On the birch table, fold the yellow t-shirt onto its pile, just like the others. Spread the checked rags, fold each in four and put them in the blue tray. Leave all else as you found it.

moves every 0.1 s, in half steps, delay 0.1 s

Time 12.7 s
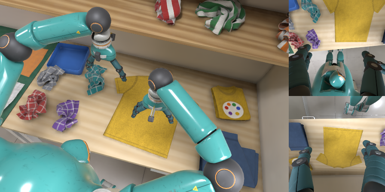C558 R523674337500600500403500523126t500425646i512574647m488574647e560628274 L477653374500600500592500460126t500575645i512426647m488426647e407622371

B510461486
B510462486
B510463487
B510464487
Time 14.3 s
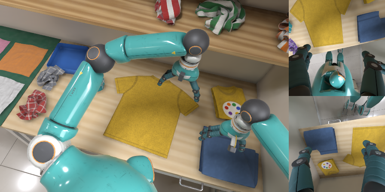C558 R586674313500600500407500536126t500425646i512574647m488574647e614628244 L545653355500600500585500448126t500575645i512426647m488426647e476622362

B503490496
B502492497
B501495498
hold
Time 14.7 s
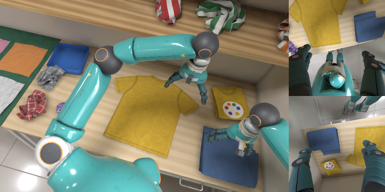C558 R590674311500600500407500537126t500425646i512574647m488574647e617628242 L550653353500600500585500447126t500575645i512426647m488426647e480622361

hold
hold
hold
hold
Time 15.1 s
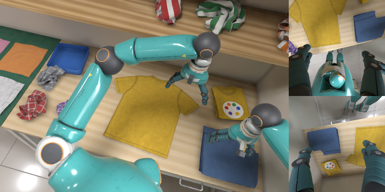C558 R591674310500600500407500537126t500425646i512574647m488574647e617628242 L550653353500600500585500447126t500575645i512426647m488426647e481622361

hold
hold
hold
E511501
E535503
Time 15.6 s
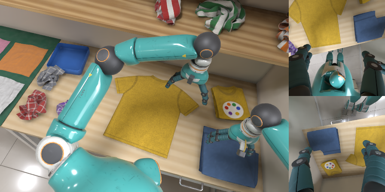C558 R591674310500600500407500537126t500425646i512574647m488574647e617628242 L550653353500600500585500447126t500575645i512426647m488426647e481622361

E569507
E602511
E626513
E636514
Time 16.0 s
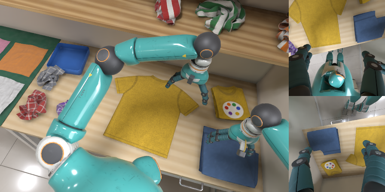C558 R591674310500600500407500537126t500425646i512574647m488574647e617628242 L550653353500600500585500447126t500575645i512426647m488426647e481622361

E631514
E611512
E578508
hold
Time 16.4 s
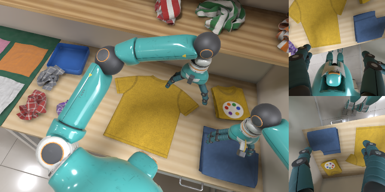C558 R591674310500600500407500537126t500425646i512574647m488574647e617628242 L550653353500600500585500447126t500575645i512426647m488426647e481622361

hold
hold
hold
hold
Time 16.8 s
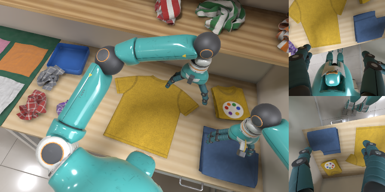C558 R591674310500600500407500537126t500425646i512574647m488574647e617628242 L550653353500600500585500447126t500575645i512426647m488426647e481622361

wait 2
R501504502 L501506502
R502518504498500501500e514530511 L502518504498500501500e506520515
R502534504496500502500e525560522 L505534507496500502500e513540529
R503546503496500502500e531578526 L506550508e516556541
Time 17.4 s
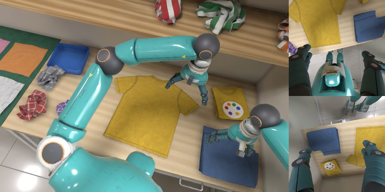C558 R591679311499600498407500537126t500425646i512574647m488574647e620634245 L551658354499600498585500447126t500575645i512426647m488426647e482627364

R503544503e528580520 L502546504498500501500e513558540
R499550498500500500500e526582519 L498548496e512560536
R498546496e522576516 L498544494e513558529
R501542497e518572516 L498542496e512558523
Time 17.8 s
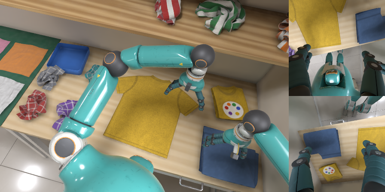C558 R591690311498600497407500537126t500425646i512574647m488574647e626652249 L551670354499600497585500447126t500575645i512426647m488426647e485641372

R500542500e515570515 L499540498502500499500e512556519
R500540500e513566516 L499540498e512554517
R499536498502500499500e510562513 L497536499e510548513
R499536498e510560513 L497536499e508546509
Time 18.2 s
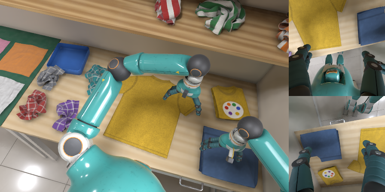C558 R591698311499600498407499537126t500425646i512574647m488574647e628663252 L551678354499600498585500447126t500575645i512426647m488426647e487650375

R499540498e508562514 L499540498e507546510
R500542500e508560514 L499540498502500499500e506542508
R500538500e508556514 L499538498e505538507
R497534499502500499500e506552513 L499532498e504536505
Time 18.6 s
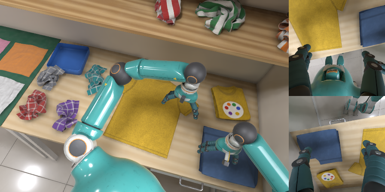C558 R591707311499600499407499537126t500425646i512574647m488574647e631679255 L551687353500600499585500447126t500575645i512426647m488426647e488662378

R499536498e506554513 L499536498e504538505
R500538500e506558515 L499538498e502540506
R500534500e505556517 L500532500502500499500e504538505
R499524498e505544515 L500522500e505530502
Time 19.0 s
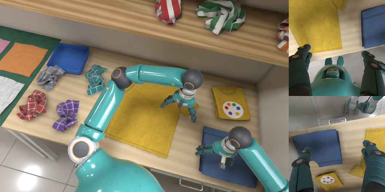C558 R591715310499600499407500537126t500425646i512574647m488574647e632691258 L550695353500600500585500447126t500575645i512426647m488426647e489670379

R499512498e501522508 L499512498e502512499
Le500504500
R500500500502500499500
L500502500
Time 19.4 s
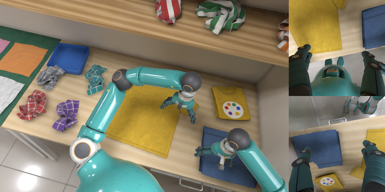C558 R591716310499600500407500537126t500425646i512574647m488574647e632694259 L550696353500600500585500447126t500575645i512426647m488426647e489672379

hold
Rt500501500i500499500m500499500 Lt500499500i500501500m500501500
R492504506t500503501i500498501m500498501 L493506505t500497501i500502501m500502501e487498506
R478508514t500506503i500495502m500495502e496490521 L482514514t500493503i500505502m500505502e470492511
R466510521t500503501i500498501m500498501e493482529 L471520524500498500500t500497501i500502501m500502501e455492517
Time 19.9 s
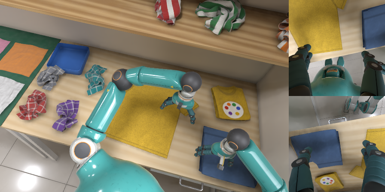C558 R590717311499600500407499537126t500427646i512572647m488572647e632693261 L549696353500600500585500447126t500573646i512427647m488427647e486671380

R459512527t500509503i500493502m500493502e492480536 L464524529500496500500t500491503i500508502m500508502e447494519
R454514529t500500498i500498499m500498499e488478542 L462528532500496500500t500499498i500502499m500502499e440490517
R450516531t500499497e485474546 L461532535e435490515
R445516533500500500500t500498497i500500498m500500498e482476554 L456532539500496500500t500501497i500500498m500500498e435494515
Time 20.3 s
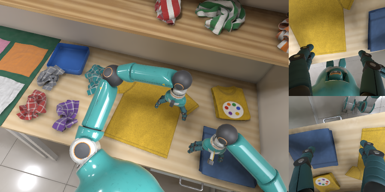C558 R580719317500600500407500537117t500432647i512567648m488567648e629688270 L542702360500600500586500449117t500567647i512433648m488433648e473669384

R442518536t500502499i500498499m500498499e478476560 L453534542t500498499i500502499m500502499e438510518
R438518538t500505500i500497499m500497499e472480565 L450536546500496500500t500496499i500503499m500503499
R434520540t500505500i500496500m500496500e469490570 L448538547500496500500t500496500i500504500m500504500
R430520539t500504500i500496500m500496500 L447538549500496500500t500497500i500504500m500504500
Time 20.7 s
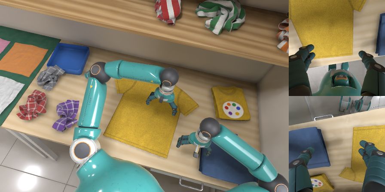C558 R569723324500600500407500537115t500434646i512565647m488565647e626685280 L533708368500600500587500451114t500566645i512435647m488435647e463671387

R430522539t500503500i500496500m500496500 L448540551500496500500t500497500i500505500m500505500
R427522538t500508500i500496500m500496500 L446542552500494500500t500492500i500505500m500505500
R425522537500500500500t500503500i500495500m500495500 L445540554t500497500i500505500m500505500
R422522536t500508500i500496500m500496500 L446538556501496502500t500492500i500505500m500505500
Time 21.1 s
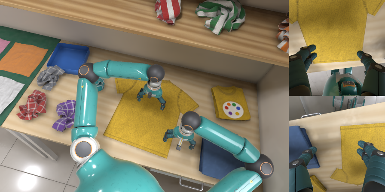C558 R552728334500600500407500537102t500441646i512560647m488560647e614685301 L520718380501600500589500455101t500559645i512441647m488441647e446679390

R421524534t500505501i500494501m500494501 L449538557501496502500t500493500i500506500m500506500
R421524530501498502500t500499500i500497500m500497500 L450540557500496500500t500492500i500505500m500505500
R420522526t500505500i500495500m500495500e438500553 L450538557500496500500t500494500i500506500m500506500
R419522524t500508499i500490499m500490499 L450536557500496500500t500494500i500505500m500505500e452512490
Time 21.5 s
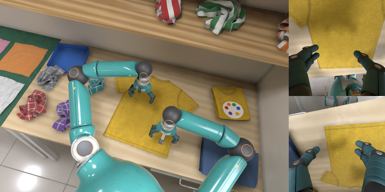C558 R537732340501600499407501537093t500445646i512555647m488555647e604687311 L510726391500600500590500457088t500552645i512447647m488447647e437683390

R420524522t500509499i500490499m500490499 L453536558500496500500t500494500i500506500m500506500
R422524521t500507500i500490500m500490500 L456534559500496500500t500494500i500505500m500505500
R422522521t500506500i500495500m500495500 L458534558501496502500t500495500i500506500m500506500
R424522520500498500500t500505500i500495500m500495500 L459532557501496502500t500494500i500505500m500505500
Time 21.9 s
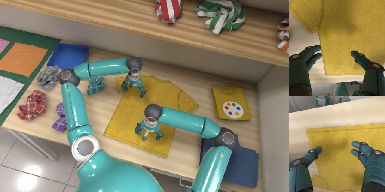C558 R520737346500600500407501537074t500453645i512544646m488544646e589687322 L500733404500600499591500459075t500545645i512453647m488453647e427686388

R426522519t500502500i500499500m500499500 L461530556500496500500t500495500i500506500m500506500
R427522519t500506499i500490499m500490499 L463530555502496499500t500496500i500505500m500505500
R429522518t500504500i500496500m500496500e434508520 L464528553t500496500i500505500m500505500
R433522516501498502500t500505500i500495500m500495500e435502515 L466526552500498500500t500495500i500505500m500505500
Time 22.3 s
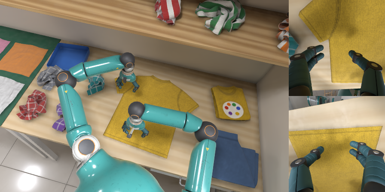C558 R501743351501600499407501536060t500460645i512537646m488537646e570690330 L490741418500600500593500462062t500539646i512460647m488460647e422689387

R435520515t500505501i500496501m500496501 L470524550500496500500t500495500i500505500m500505500
R440518513t500505500i500495500m500495500 L472524547t500495500i500505500m500505500
R443516514t500505500i500495500m500495500 L474522546t500496500i500505500m500505500
R447516512i500499500m500499500 L477518543500498500500t500497500i500505500m500505500
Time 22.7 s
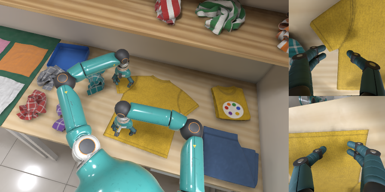C558 R488747354501600500406501535050t500466646i512532647m488532647e557691332 L484746429500600500593500464050t500533646i512465647m488465647e422692387

R450516511500498500500t500508498i500494499m500494499 L480516539t500497500i500505500m500505500e508498503
R456516508t500504500i500496500m500496500 L483516536t500497500i500505500m500505500e508500503
R460514509t500507499i500494499m500494499 L486514532502498499500t500493498i500504499m500504499
R465512509t500512497i500490498m500490498 L486514528t500498500i500503500m500503500
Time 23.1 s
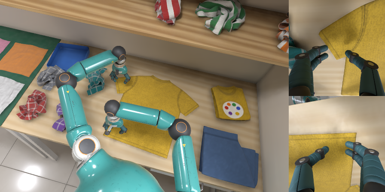C558 R477750356501600499406501534039t500472645i512528646m488528646e546694332 L480750437500600499594500465041t500529646i512471647m488471647e423693388

R468510507t500502500i500498500m500498500 L489510524t500495499i500504499m500504499
R480506504t500496501i500502501m500502501 L492506517t500491498i500508499m500508499
R492502501 L497502508t500501500i500500501m500500501
Rt500496501 Li500498501m500498501
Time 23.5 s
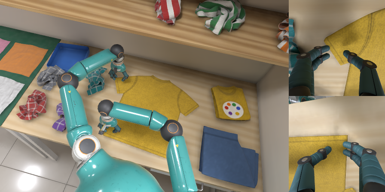C558 R472752358501600500406501534033t500475645i512525646m488525646e541695332 L477752442500600500594500466028t500521644i512477646m488477646e424694389

Lt500506502
Lt500503501
R500504500 L500504500
R501510502 L503510501
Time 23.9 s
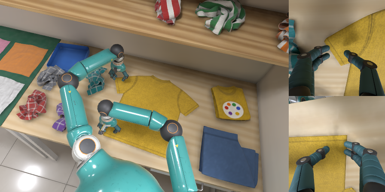C558 R472752358501600500406501534037t500472645i512526646m488526646e541695332 L478752442500600500594500466036t500527645i512474647m488474647e424694389

R501514502499498503500 L504518500
R499518503 L504522500500498500500
R499518503 L504520500
R501516502 L504518500
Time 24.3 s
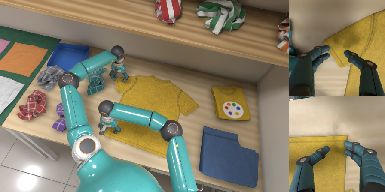C558 R472756358499600499406500533037t500472645i512526646m488526646e541697332 L478755442500600500594500467037t500527645i512474647m488474647e425695389

R501510502 L503512501
hold
R500502500 L500500500
hold
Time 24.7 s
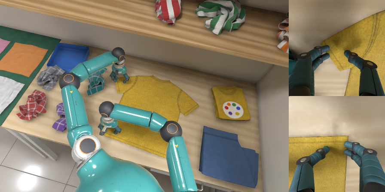C558 R472757359500600499406500533037t500472645i512526646m488526646e541698332 L479757442500600500594500467037t500527645i512474647m488474647e425696389

hold
L500502500
R500502500 L500504500
R500506500 L500506500
R499506498 L500506500
